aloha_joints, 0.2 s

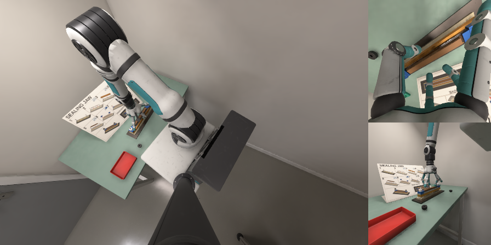R joints -4 40 123 -1 17 -6, 472 29 91, 0 0 -100, 98 19 0, 65, tips 0 -41 147, 111 -36 131, 24 33 147, -24 33 147, -113 -37 129. Torso joints 857. Base. Camera -24 142 927, 21 -29 -93, -81 -59 0
[-0.071, 0.701, 2.147, -0.012, 0.295, -0.109, 0.41, 0.000, -0.041, 0.147, 0.111, -0.036, 0.131, 0.024, 0.033, 0.147, -0.024, 0.033, 0.147, -0.113, -0.037, 0.129, 0.857, 0.000, 0.000, 0.000]

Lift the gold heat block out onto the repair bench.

[-0.071, 0.722, 2.141, -0.013, 0.280, -0.109, 0.41, 0.000, -0.041, 0.147, 0.114, -0.037, 0.128, 0.024, 0.033, 0.147, -0.024, 0.033, 0.147, -0.113, -0.037, 0.129, 0.857, 0.000, 0.000, 0.000]
